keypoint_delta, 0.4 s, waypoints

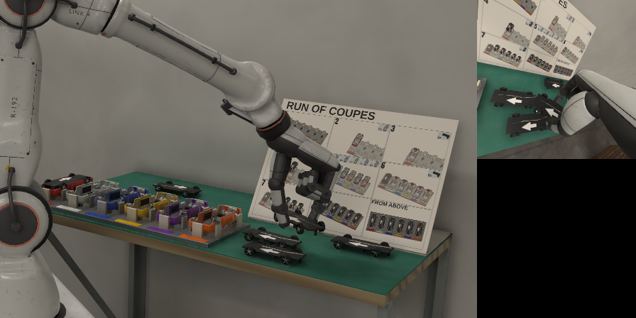R 139 417 1427, 1 100 0, 89 -1 46, 26, tips 21 34 177, 22 99 178, 9 64 89, -14 60 80, -31 60 72. Base. Camera 497, 1 21 98, 100 -5 0

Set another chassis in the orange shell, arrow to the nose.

R470500527510500514488501486t501515497i502485497m500500500r499501499l501500500 B500500500
